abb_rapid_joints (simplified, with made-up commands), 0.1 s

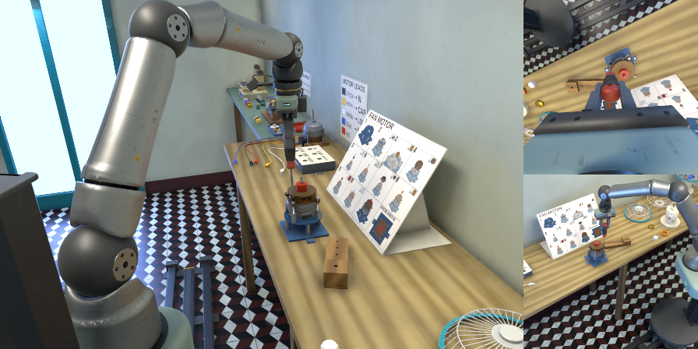R joints 12 29 -13 80 7 73 57, 568 -199 277, -1 1 -100, 99 13 -1, 29. Torso joints 507. Base. Camera -439 -409 610, 89 25 -38, 25 -97 -7
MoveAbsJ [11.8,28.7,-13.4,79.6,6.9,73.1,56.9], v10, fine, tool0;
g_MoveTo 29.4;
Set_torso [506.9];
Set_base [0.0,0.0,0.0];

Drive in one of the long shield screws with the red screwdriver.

MoveAbsJ [8.8,29.1,-17.9,79.9,9.1,72.5,76.7], v200, fine, tool0;
g_MoveTo 20.7;
